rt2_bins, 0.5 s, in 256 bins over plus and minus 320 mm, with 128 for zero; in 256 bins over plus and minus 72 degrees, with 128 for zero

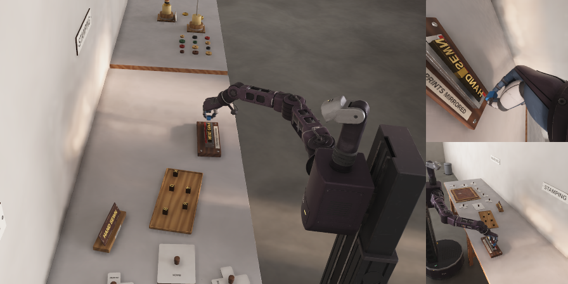R 471 -641 870, 8 -37 -93, 99 16 2, 7, tips 13 24 105, 13 50 106, 5 37 55, -9 35 48, -18 35 44. Base. Camera 427 1104 1983, 1 -81 -58, -99 -7 9

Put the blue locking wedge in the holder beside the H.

0 128 128 125 128 128 128 255 128 128 128 128 128 128 128 128 128 128 128 128 128 128 128 128 128 128
